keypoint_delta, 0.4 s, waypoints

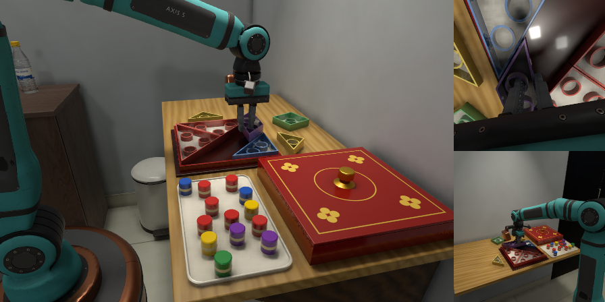R 52 314 748, 0 100 0, -97 0 -23, 18. Camera 366, 0 46 89, 100 0 0

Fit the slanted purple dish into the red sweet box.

R500510500493500498507500502
